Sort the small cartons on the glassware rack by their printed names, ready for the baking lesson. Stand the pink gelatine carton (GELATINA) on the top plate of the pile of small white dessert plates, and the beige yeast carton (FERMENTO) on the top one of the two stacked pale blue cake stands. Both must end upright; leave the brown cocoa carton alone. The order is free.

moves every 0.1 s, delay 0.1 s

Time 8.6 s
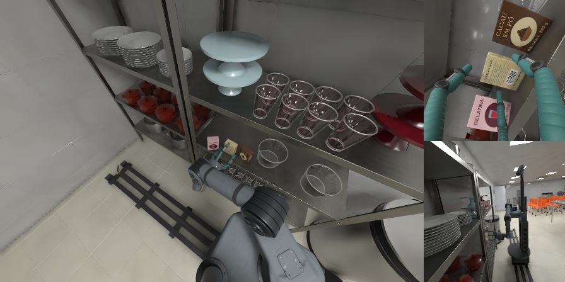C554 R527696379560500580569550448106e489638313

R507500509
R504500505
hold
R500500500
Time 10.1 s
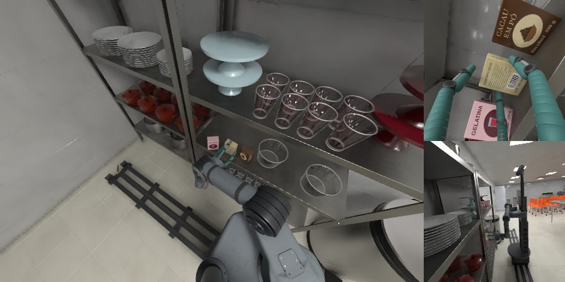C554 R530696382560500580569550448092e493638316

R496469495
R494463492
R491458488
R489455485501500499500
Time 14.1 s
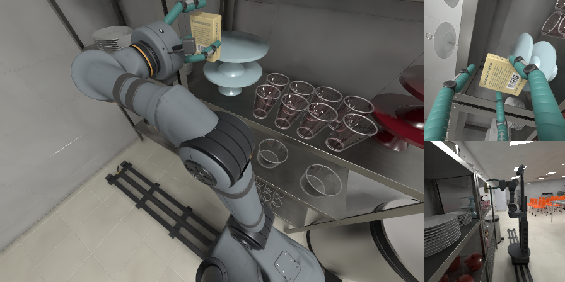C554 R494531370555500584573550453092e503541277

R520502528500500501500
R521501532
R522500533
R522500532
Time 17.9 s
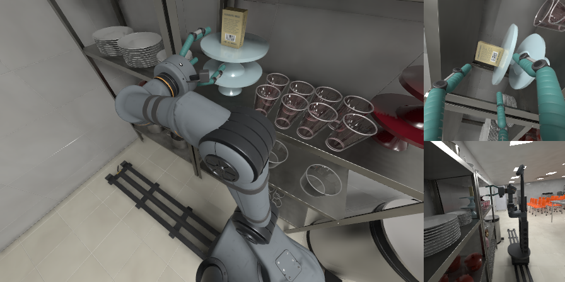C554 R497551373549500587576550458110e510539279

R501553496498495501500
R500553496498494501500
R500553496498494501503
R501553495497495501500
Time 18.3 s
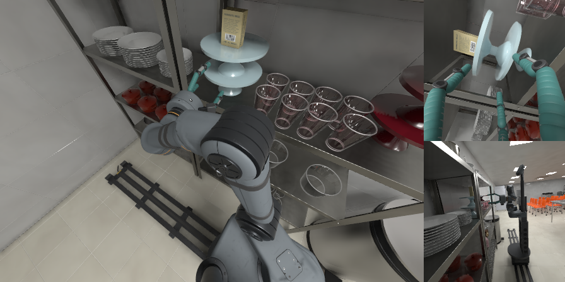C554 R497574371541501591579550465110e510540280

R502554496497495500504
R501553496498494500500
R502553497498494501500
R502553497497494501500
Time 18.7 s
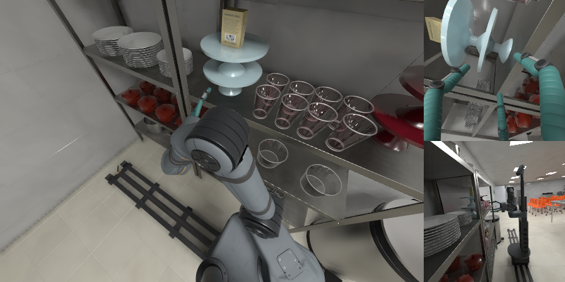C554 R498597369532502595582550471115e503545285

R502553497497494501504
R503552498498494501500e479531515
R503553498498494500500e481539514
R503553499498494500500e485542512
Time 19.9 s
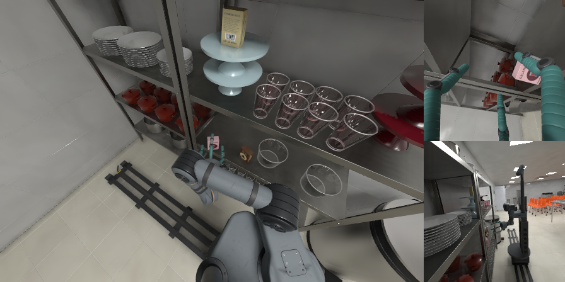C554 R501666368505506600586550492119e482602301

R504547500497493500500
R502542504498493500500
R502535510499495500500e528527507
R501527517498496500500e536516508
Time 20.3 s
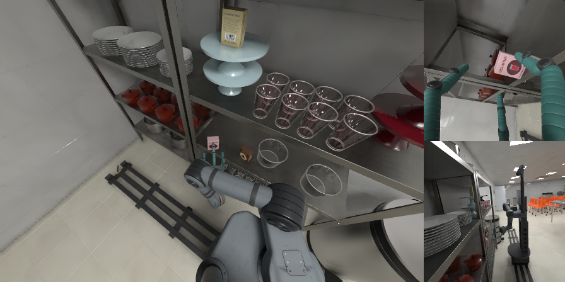C554 R502686369496508600587550500119e489622303

R500517520498497500500e536506508
R499508521499498500500e534501507
R498503516499498500500e523498506
R499501507e511497503
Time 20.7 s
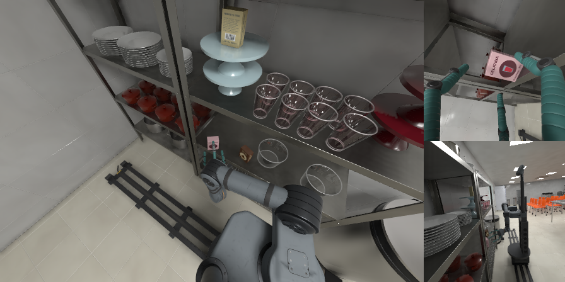C554 R502693378493508599586550502119e503628306

hold
hold
hold
R501500510500500500496e513500504
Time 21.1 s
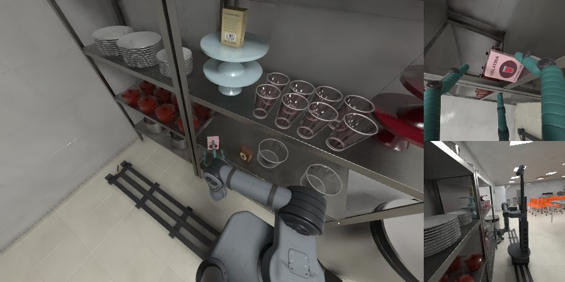C554 R502693378492509599587550503119e506627307

R501500520500500500491e522501505
R502500523e524501506
R500500521500500500496
R499500518e516503504
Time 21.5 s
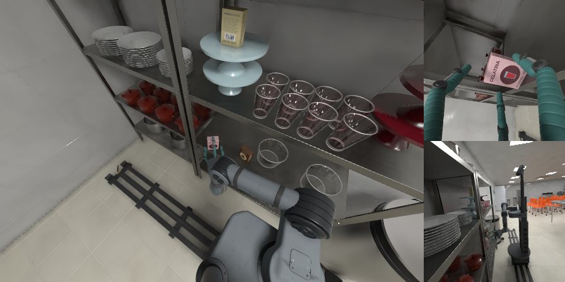C554 R502692386492509599586550502109e513627309

R498500514
R501500508
hold
hold
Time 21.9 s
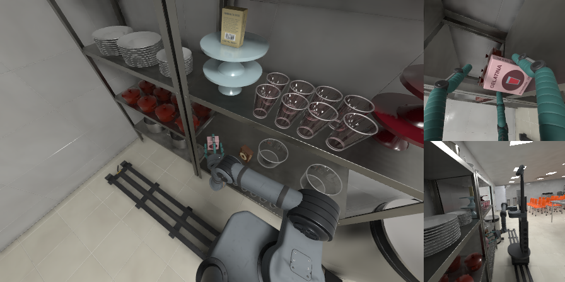C554 R502692391492509599587550502107e517628311

hold
R500499500500500500483
hold
hold
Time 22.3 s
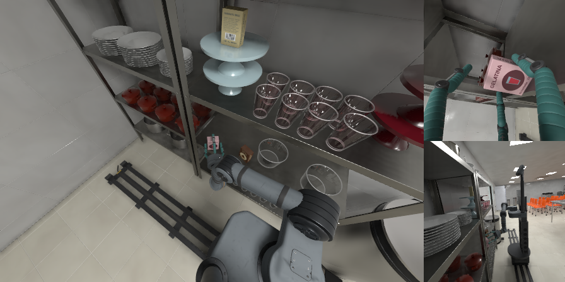C554 R502692391492509599587550502104e518628311

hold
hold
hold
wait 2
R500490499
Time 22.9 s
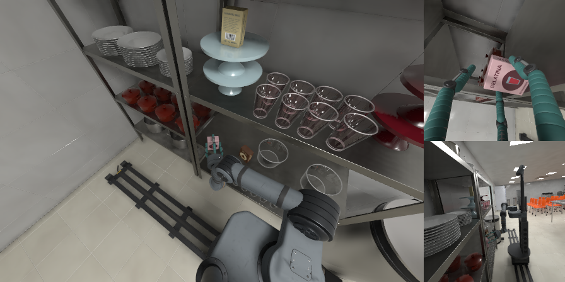C554 R502692391492509599586550502092e518628311

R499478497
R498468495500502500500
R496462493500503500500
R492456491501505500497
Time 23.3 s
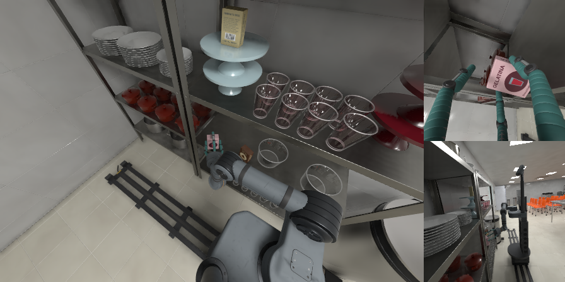C554 R502682390494509599587550501093e516620310

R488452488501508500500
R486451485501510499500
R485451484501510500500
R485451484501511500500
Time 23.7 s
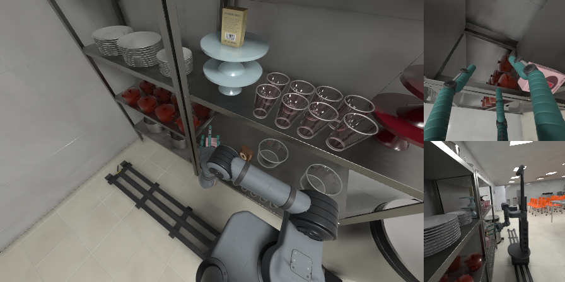C554 R497661384504509599586550492090e510601304

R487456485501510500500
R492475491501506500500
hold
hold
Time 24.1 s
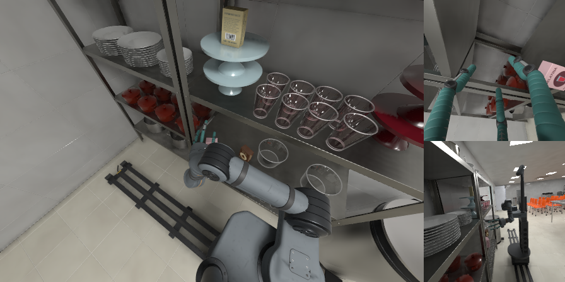C554 R493647379515509598585550482090e504587297

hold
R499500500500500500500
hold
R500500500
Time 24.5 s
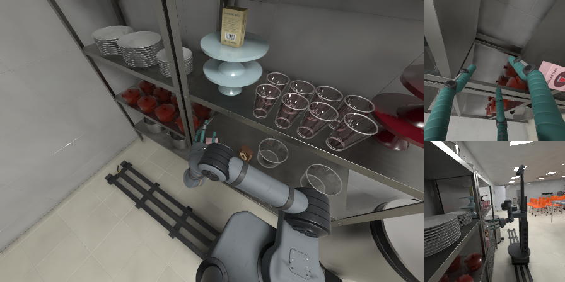C554 R492647379515509598585550482090e504587297

R500501500
R502511496500498500500
R504524492500497500506
R507534490500496500500
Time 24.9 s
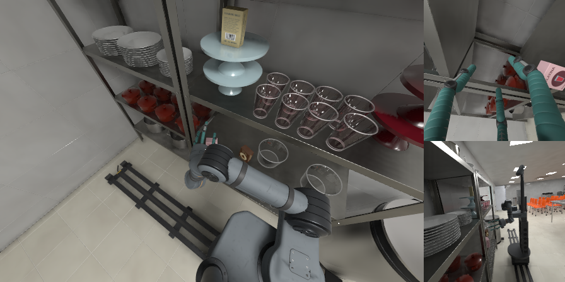C554 R493650378514509599585550484090e504588297

R507540489500495500523
R508543487500495500500
R508544486500494500519
R508543487499494500500
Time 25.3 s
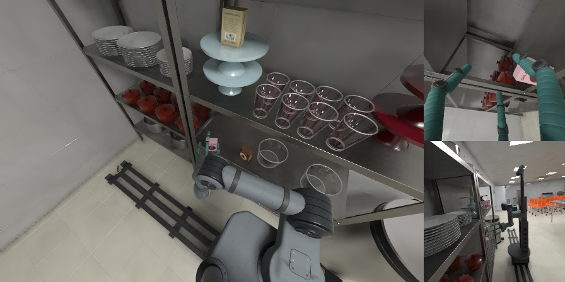C554 R496668373506508599586550490114e502602296

R508541490499495500500
R506538492499495500500
R506534495499495499500
R505526503
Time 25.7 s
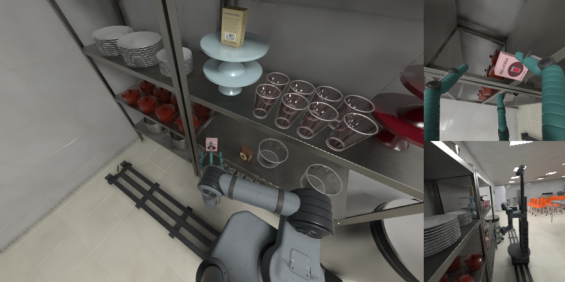C554 R499685369498508600586550497120e503619294

R504519513500498500500
R501511518500498500500
R501504518
R500501511499499500500
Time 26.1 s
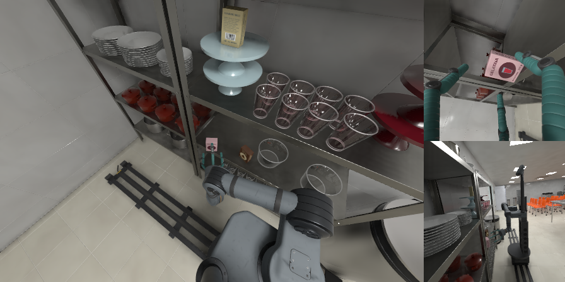C554 R500692374495508600587550500120e507628298

R500500504
hold
hold
R499500509500502500494
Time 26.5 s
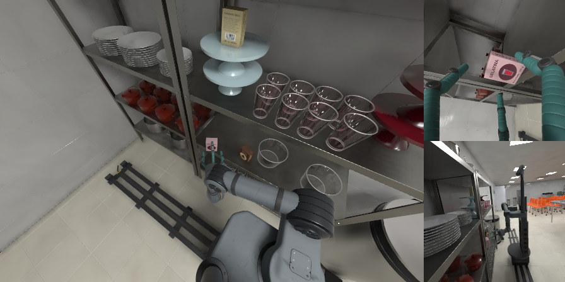C554 R501692376495509600587550500120e509628301

R498500518499504500490
R498501522
R499501520500501500491
R500500517
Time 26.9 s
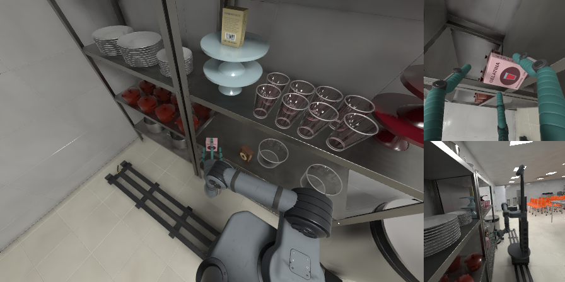C554 R500693384499509600587550496109e509628304

R500500513
R500500507
hold
hold
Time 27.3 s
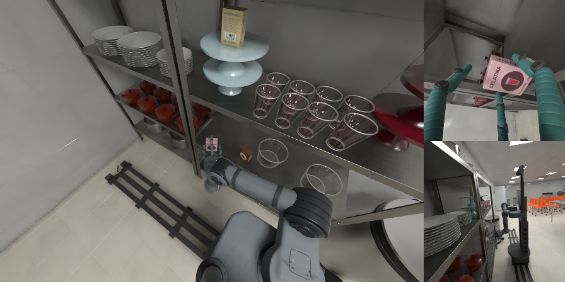C554 R500693388499509600587550497107e511629308

R500499500500500500483
hold
hold
hold
hold
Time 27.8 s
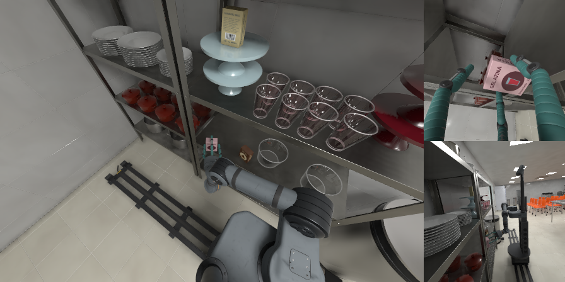C554 R500692388499509600587550497095e511628308

hold
hold
R500500500500500500497
hold
hold
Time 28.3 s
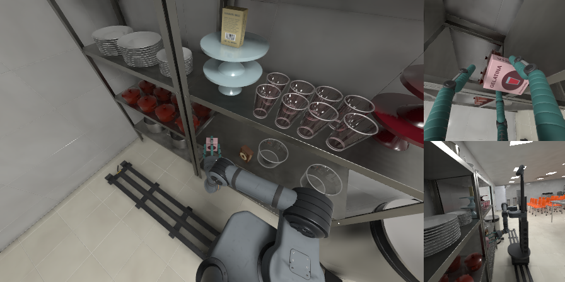C554 R500692388499509600587550497092e511628308

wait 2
R500490499
R499479498
R497468496500501500500
R497462495500503500500
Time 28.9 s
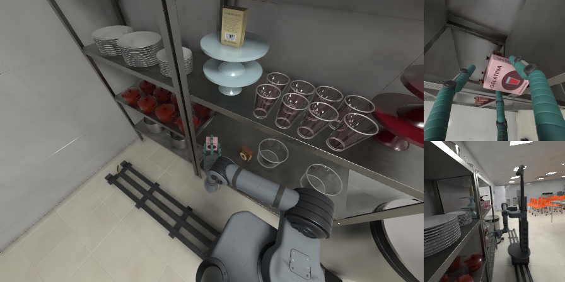C554 R500688388499509600587550497092e511624307

R494456492500505500500
R491451490501507500500
R489449488501509500500
R488449487501510500500
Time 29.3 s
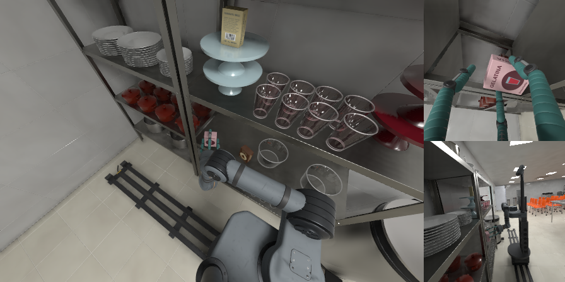C554 R497670384505510599586550491092e507606304

R487450487501510500500
R487449487501510500500
R488449487501509500500
R489450488501509500500
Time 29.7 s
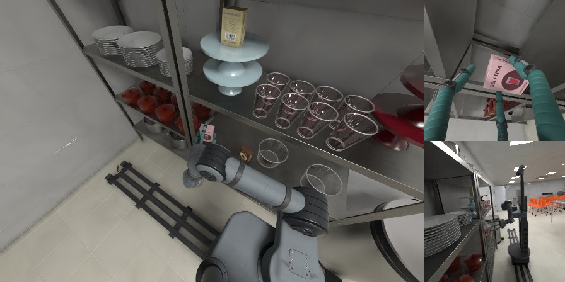C554 R492648378519510598584549478092e502587296

R490449490502510500500
R490448492502510500500
R491447494501509500500
R493447496501509500500
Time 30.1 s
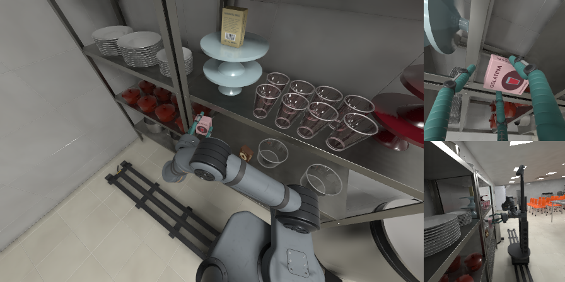C554 R488626374533510594580550467092e500574292

R496447499501509500500
R496448501502508500500
R497448503502508499500e498487501
R498447504501508499500e497489502
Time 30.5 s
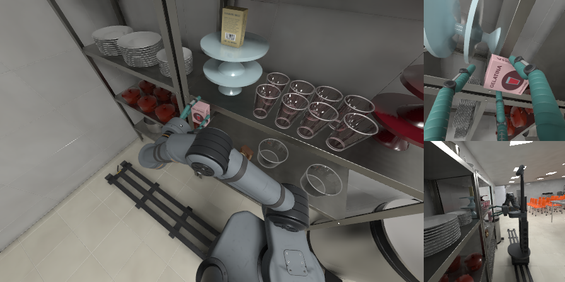C554 R485603373545510589575550456092e499564291

R499447504501508499500e495490502
R499447505502508499500
R499451505502507499500
R499454504502506500500
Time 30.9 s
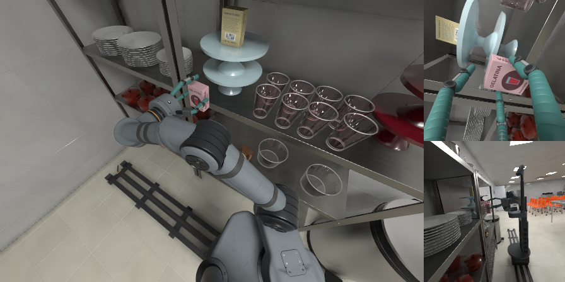C554 R485579375556510582569549447092e497559292

R499459503502506499500
R499463503501505499500
R498468503501504499500
R499474502501503499500
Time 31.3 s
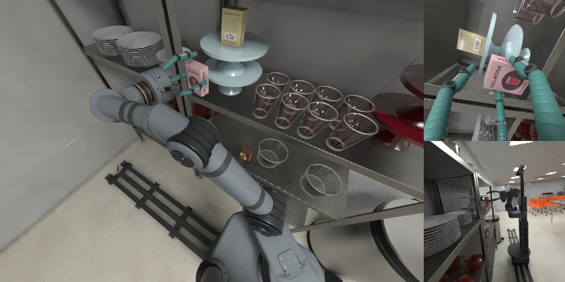C554 R484561376563510577564550441092e490558293

R499485501501502499500
hold
R500499501
hold
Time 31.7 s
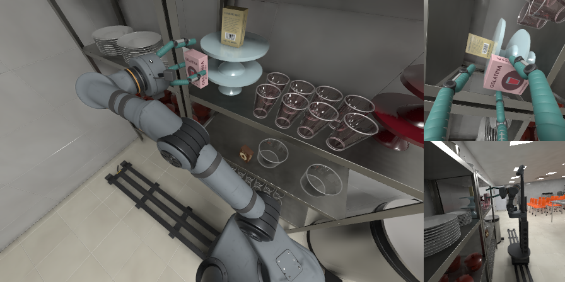C554 R484554377566510575562549439092e486559293

hold
hold
R499500499
R499500499
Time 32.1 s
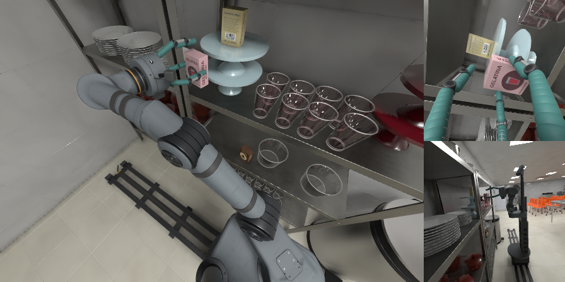C554 R484554377566509575562550439092e486559293

hold
hold
hold
B500503500
B500510500
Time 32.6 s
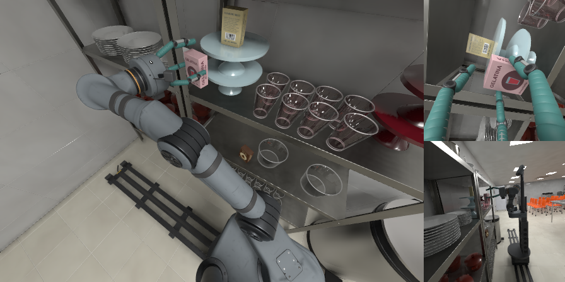C554 R484554377566509575562550439092e486559293

B500522500
B499534500
B499544501
B500552501
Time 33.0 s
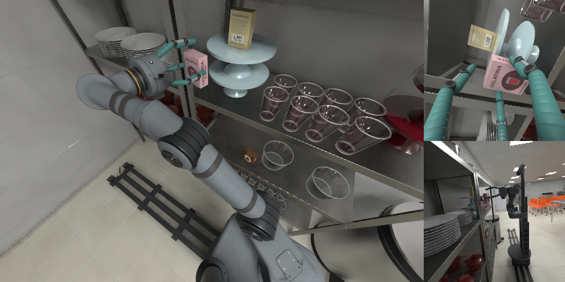C554 R484554377565509575562550440092e488559292

B500558500
B500562500
B500564501
B499565501
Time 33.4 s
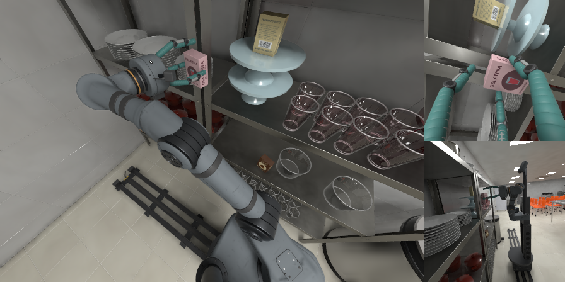C554 R484554377566509575562550439092e489559291

B499563500
B500559500
B500553501
B500545501
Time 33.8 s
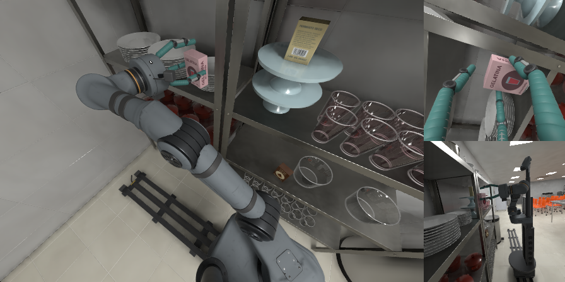C554 R484554377566509575562549439092e489559291

B500536500
B500525500
B500514500
hold
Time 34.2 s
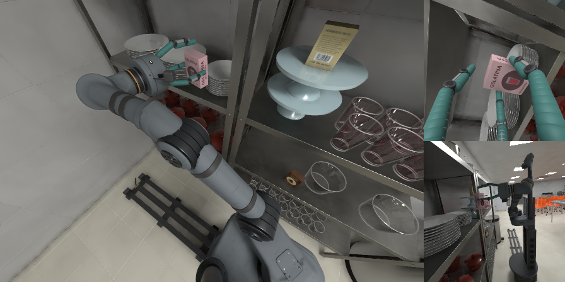C554 R484554377566509575562549439092e487559292

hold
hold
hold
hold
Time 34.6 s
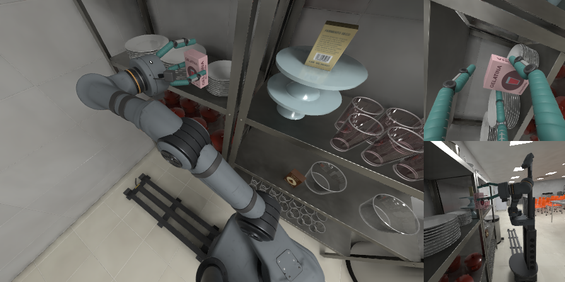C554 R484554377566509575562550439092e486559293

hold
hold
R507500510
R513501521
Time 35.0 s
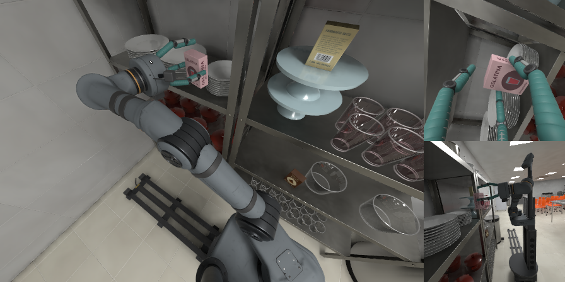C554 R484554377565509575562550440092e486559293

R521502529
R525501532
R526500532501500500500
R527500531
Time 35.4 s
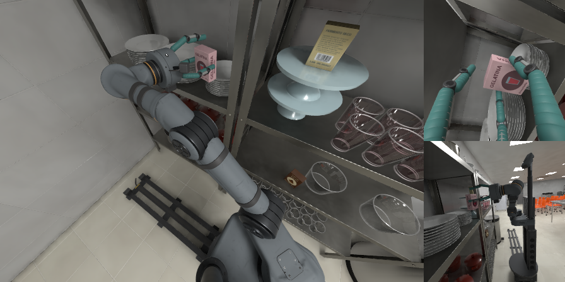C554 R493555390566509575562550439092e490561300

R527500531
R528499531
R526500529
R522501526
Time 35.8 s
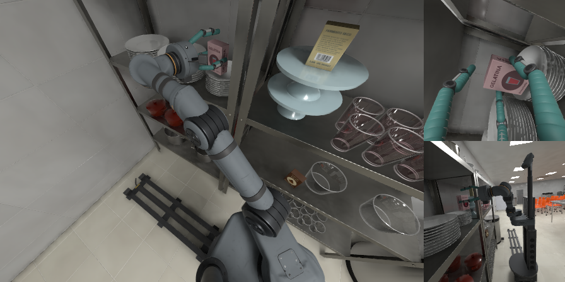C554 R505555403566509574562550439092e497563308

R519505522e512509515
R515509517
R510513511
R505514505
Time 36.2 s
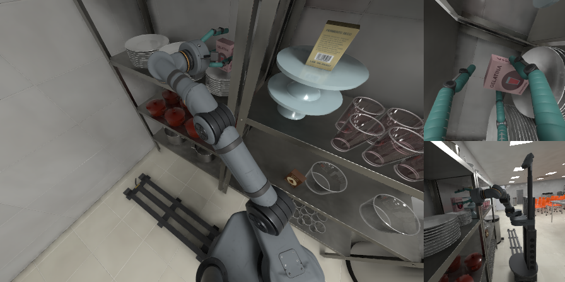C554 R513558412566509575562550439092e502566314

R501512502
R500509501
R500506500
R500503499
